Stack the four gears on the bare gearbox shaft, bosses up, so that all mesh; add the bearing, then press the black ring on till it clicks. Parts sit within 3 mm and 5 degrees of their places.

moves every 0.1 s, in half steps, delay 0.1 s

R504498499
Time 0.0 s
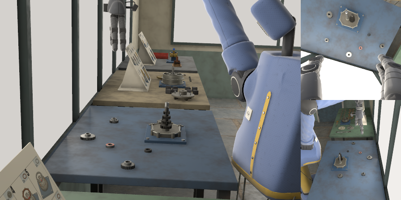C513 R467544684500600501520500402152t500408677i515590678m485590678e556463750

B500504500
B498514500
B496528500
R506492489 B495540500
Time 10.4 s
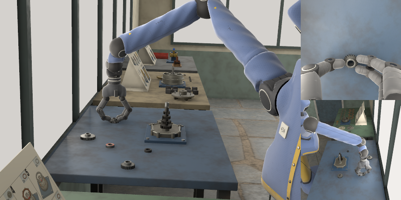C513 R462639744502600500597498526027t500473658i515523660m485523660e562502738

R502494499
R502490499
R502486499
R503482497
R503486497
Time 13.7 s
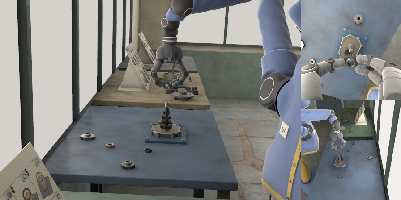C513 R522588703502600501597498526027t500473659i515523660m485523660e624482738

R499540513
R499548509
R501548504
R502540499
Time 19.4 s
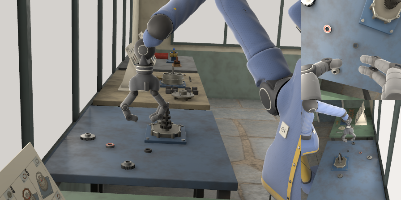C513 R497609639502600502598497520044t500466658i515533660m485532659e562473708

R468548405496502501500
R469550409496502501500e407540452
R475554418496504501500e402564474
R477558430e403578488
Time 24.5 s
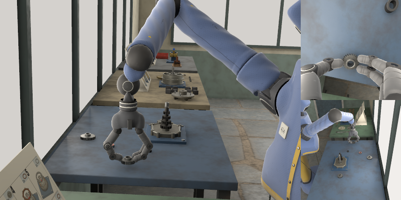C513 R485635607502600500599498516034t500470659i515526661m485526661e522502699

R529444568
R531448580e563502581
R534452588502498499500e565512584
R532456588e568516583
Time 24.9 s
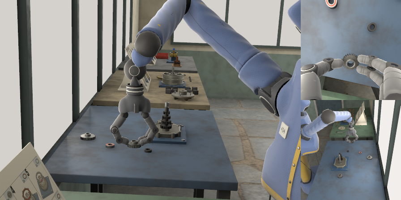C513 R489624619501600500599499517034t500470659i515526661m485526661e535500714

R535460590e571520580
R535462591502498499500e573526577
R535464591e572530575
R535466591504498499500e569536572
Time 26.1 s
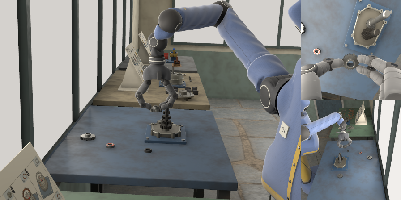C513 R509605674502600499598498520034t500470659i515526661m485526661e581512753

R524482563e571486511
R526482567e574482508
R527482569e579472499
R527484571504498500500e587456486
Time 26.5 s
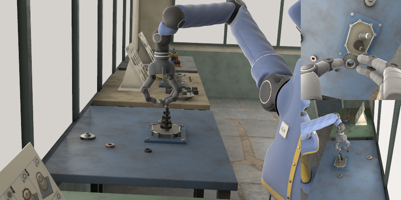C513 R515602688502600499598498521034t500470659i515526661m485526661e597509756

R529486575e591442474
R526492563e577444470
R518498542e553452471
R509502522e528468478
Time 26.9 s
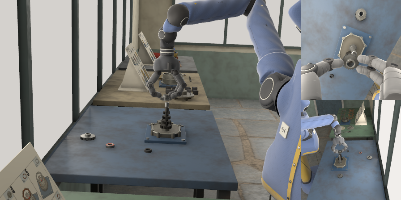C513 R520600703502600500597498522034t500470659i515526661m485526661e615498751

Re512488491
hold
hold
R504496499
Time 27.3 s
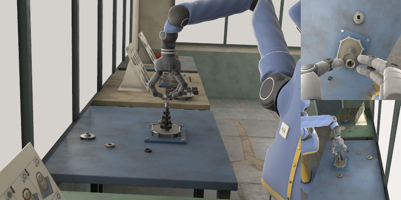C513 R521601706502600501597498522034t500470659i515526661m485526661e619494748

hold
hold
R503496497
hold
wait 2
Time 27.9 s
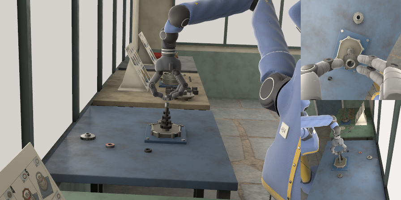C513 R521601706502600501597498522034t500470659i515526661m485526661e619494748

R501502497498498501500e504496499
R501510497e504490494
R504514499501500502500e503488492
R504516499e502492493
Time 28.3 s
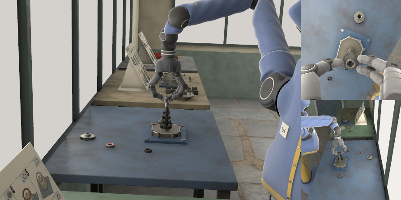C513 R521603706502600500597498523034t500470659i515526661m485526661e619492747

R502524499e495504504
R502536499e489520515
R501550497
R503558497
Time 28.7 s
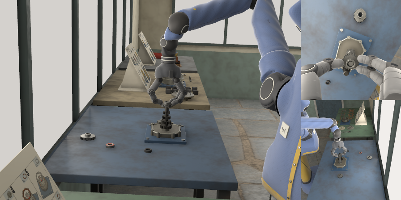C513 R521608706502600500597498523034t500470659i515526661m485526661e618492747

R503558497
R503550497
R503534497
R501516497
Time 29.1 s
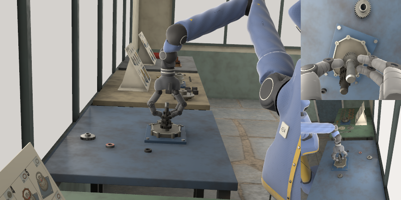C513 R521622706502600500597498523034t500470659i515526661m485526661e613499751

R501504497
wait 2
Rt500505498i500496498m500496498
Rt500499500i500499500m500499500
Rt500498500i500502500m500502500
Rt500497500i500503500m500503500
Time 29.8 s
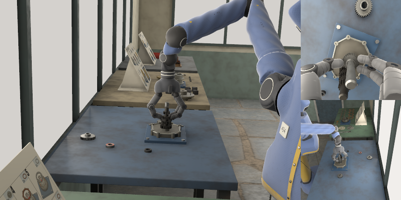C513 R521624706501600500597498523034t500470659i515526661m485526661e612500752

Rt500496500i500504500m500504500
Rt500499500i500504500
hold
hold
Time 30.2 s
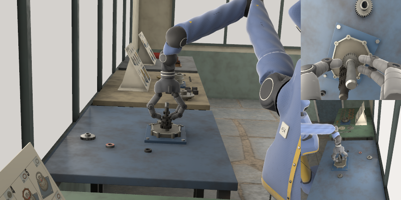C513 R521624706501600500597499523041t500466659i515530661m485530661e612500752

Rt500501500i500500499
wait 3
R504482499t500497500i500504500m500504499
R504462499
R501436497
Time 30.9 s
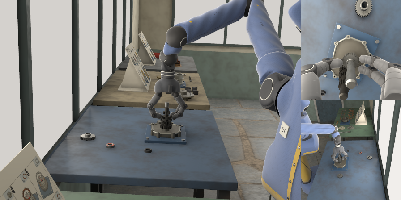C513 R521623706501600500597498523041t500467659i515531660m485531660e612500752

R501416497
R502412499
R501422504
R500448523499498498500
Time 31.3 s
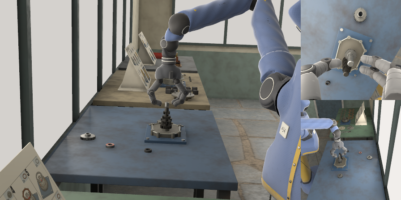C513 R521607706501600501597499523047t500465659i515534660m485534660e619492747

R498478546499496498500
R498510572500496500500e513508506
R500532588500494500500
R499546592502494499500
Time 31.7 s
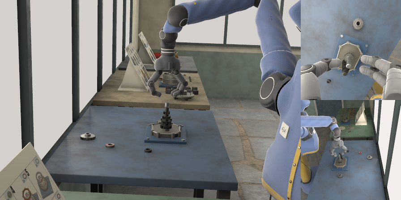C513 R521602715502600500597498525047t500465659i515534660m485534660e623490745

R499558591503494501500
R498566584503494501500
R499572580503494501500
R498574567504494500500
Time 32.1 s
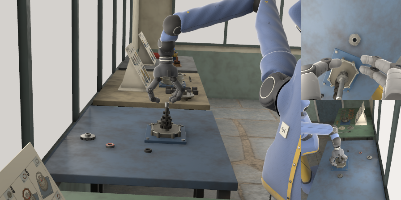C513 R520615735502600499595498530047t500465659i515534660m485534660e623496750

R500572551504494500500
R501558530503496501500
R503540514
R503516503503498501500
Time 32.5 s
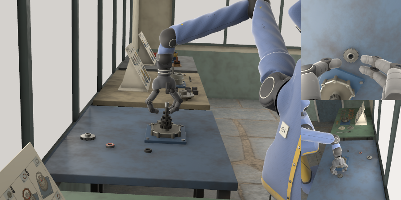C513 R519630747503600499594498534047t500465659i515534660m485534660e620503754

hold
R501498497
hold
hold
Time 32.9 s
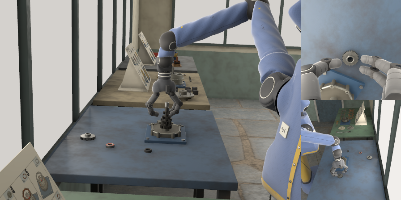C513 R520632747502600500594498535047t500465659i515534660m485534660e619504755

hold
R503504497
R503512497
R501520497
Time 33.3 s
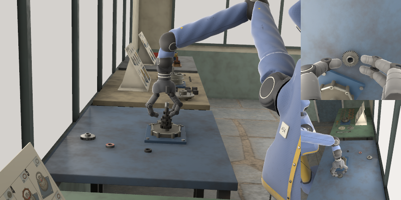C513 R520634747502600501594498535047t500465659i515534660m485534660e619504755

R501524497
R503518497
R504510499
hold
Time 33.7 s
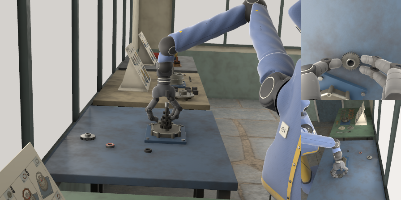C513 R520639747502600500594498535047t500465659i515534660m485534660e618507757

hold
R501498497t500503500i500496500m500496500
Rt500504500i500495500m500495500
Ri500495500
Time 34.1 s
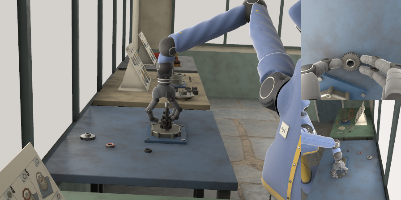C513 R520639747502600501594498535046t500465659i515534660m485534660e618507757

Rt500497500i500495500m500495500
Rt500503499i500498499m500499499
Rt500507497i500496498m500496498
Rt500513496i500494497m500494497
Ri500492497m500492498
Rt500512496m500492497
R504494499m500491497
R502492499i500491496
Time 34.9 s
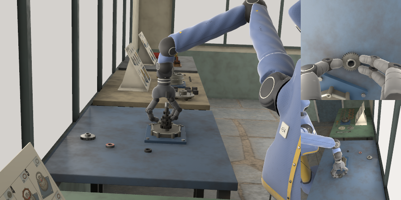C513 R519639747502600500594498535041t500467659i515531660m485531660e618507757

R502486499
R502482499
hold
R501490497
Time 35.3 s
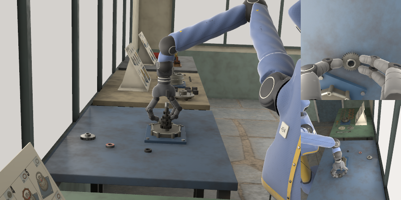C513 R520637747502600500594498535041t500467659i515531660m485531660e618506756

hold
hold
R504482499
R503464497501502502500
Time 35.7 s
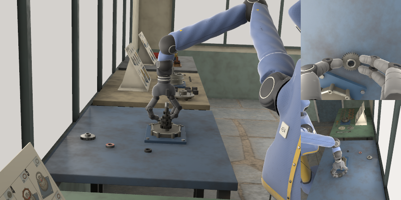C513 R519637747502600500594498535041t500467659i515531660m485531660e618506756

R504438488501504502500
R503418475500504500500
R503408458500504500500
R503408441498504501500
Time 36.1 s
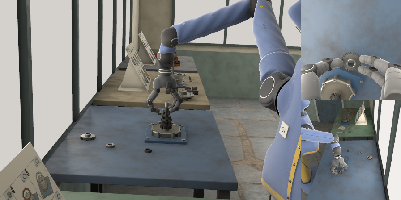C513 R520625745501600501595498532041t500467659i515531660m485531660e622500753

R502414428498504501500
R505424419499504498500
R506436410499506498500
R506448404497506499500
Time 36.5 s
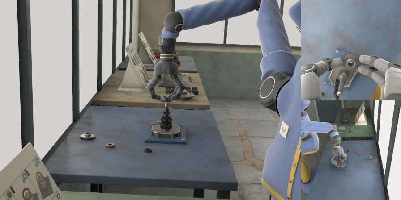C513 R520607730501600501596499529041t500468659i515531660m485531660e625492747

R504460404497504499500
R505474412498504501500
R505492434
R504506460496502500500
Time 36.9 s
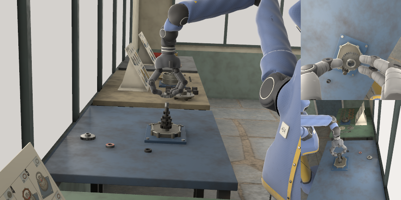C513 R521599711501600502597499525041t500468659i515531660m485531660e623488744

R501506480
hold
R503496497
hold
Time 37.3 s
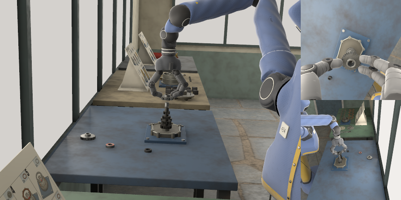C513 R521600706501600500597499524041t500468659i515531660m485531660e621489744

hold
R501504497
R501512497
R504516499
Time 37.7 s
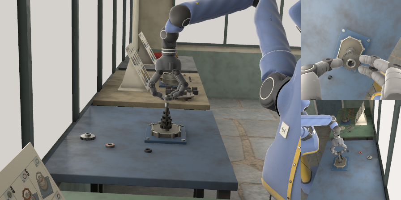C513 R521601705501600500597499524041t500468659i515531660m485531660e621489745

R504518499e494508507
R504528499
R501540497
R501552497
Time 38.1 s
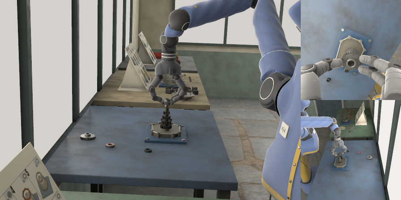C513 R521606706501600500597499524041t500467659i515531660m485531660e619491746

R503554497
R503542497
R503522497
R503506497
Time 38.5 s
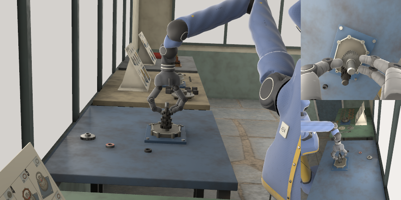C513 R521618706501600500597499525041t500468659i515531660m485531660e614497750

hold
hold
R501498497t500506497i500495498m500495498
Rt500499500i500499500m500499500
Rt500498500i500502500m500501500
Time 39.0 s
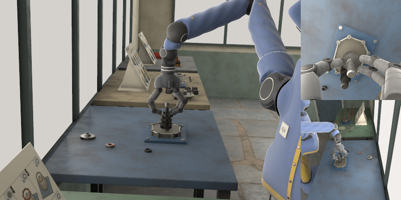C513 R521619706501600500597499525041t500468659i515531660m485531660e614498751

Rt500497500i500503500m500503500
Rt500496500i500504500m500504500
Ri500502500m500503500
Rt500499500m500501500
